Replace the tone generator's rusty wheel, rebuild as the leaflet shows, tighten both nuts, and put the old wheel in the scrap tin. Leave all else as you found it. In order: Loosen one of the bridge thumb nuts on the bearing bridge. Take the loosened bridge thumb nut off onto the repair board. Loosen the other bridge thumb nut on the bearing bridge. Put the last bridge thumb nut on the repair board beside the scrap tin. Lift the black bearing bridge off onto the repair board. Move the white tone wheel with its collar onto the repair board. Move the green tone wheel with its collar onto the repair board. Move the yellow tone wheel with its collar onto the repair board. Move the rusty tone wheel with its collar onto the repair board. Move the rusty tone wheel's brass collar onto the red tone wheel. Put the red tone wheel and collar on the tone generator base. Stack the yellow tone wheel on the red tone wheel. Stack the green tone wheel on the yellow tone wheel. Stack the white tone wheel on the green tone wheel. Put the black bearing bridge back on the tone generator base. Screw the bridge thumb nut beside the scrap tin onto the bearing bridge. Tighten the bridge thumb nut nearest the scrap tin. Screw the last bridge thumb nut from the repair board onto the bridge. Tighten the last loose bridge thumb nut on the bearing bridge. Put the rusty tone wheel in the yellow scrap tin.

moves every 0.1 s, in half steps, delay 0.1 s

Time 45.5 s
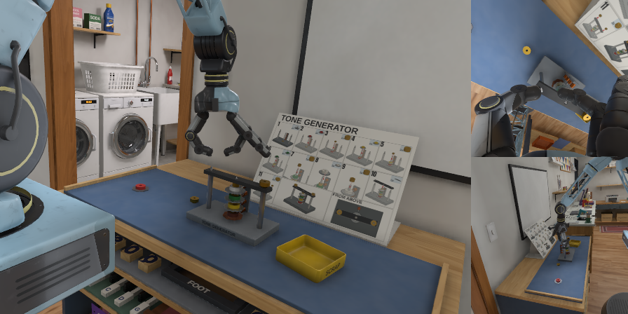C515 R496558470511599498597489479027t500473658i530623659m500524661r470623659e443411398

R545488462498602500500
R545490460498604500500
R546490458498604500500e501508513
R546488458498602500500e505508512
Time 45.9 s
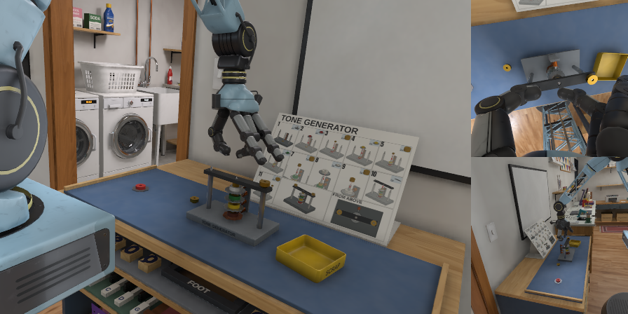C515 R505556461506599491553489416027t500473658i530623659m500524661r470623659e442413401

R550486455498602500500
R551486453498600500500
R551488451498596500500
R548498454498584500500
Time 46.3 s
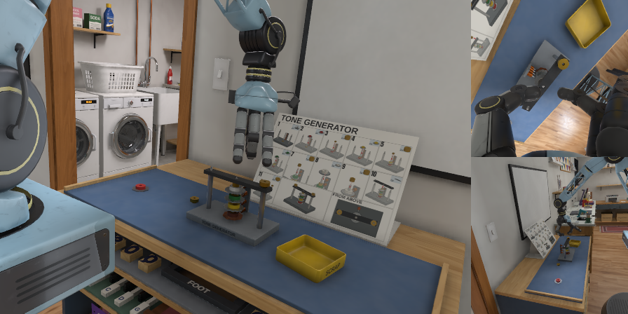C515 R516553451497599488479488403027t500473658i530623659m500524661r470623659e444414404

R543512461500568500500
R529524474500542500500
R516530485498518500500
R505526495498506500500
